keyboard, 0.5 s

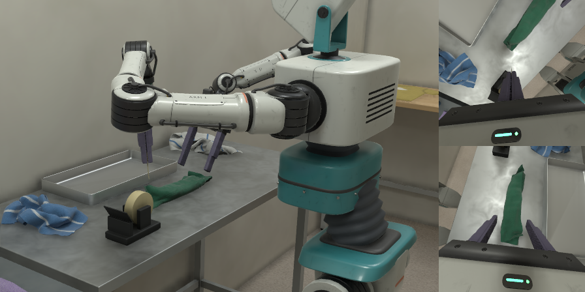R -52 558 1719, -30 84 -45, -83 0 56, 82. L -165 467 1477, 9 100 -3, 97 -8 24, 2. Base. Camera 1446, 1 28 96, 100 -3 0

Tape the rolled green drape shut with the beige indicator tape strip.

R> a11 f9 s16 k3 j2 L> d13 f16 w59 k1 e18 l6 x1
